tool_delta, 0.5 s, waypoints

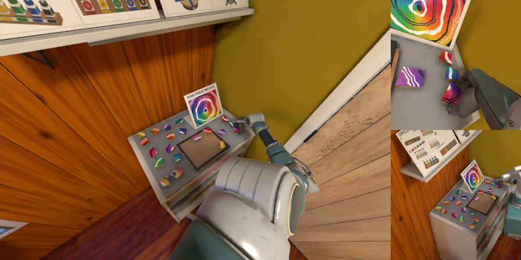R 289 667 582, 0 100 2, 0 -2 100, 32, tips 15 14 124, 15 78 126, 6 44 71, -10 40 62, -21 39 56. Base. Head -53 49. Camera 1557, 0 76 65, 100 0 0

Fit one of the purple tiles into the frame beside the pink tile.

R524490464500501463485t500510499i501491499m500500496r500500496l500501497 B500500500 E500499
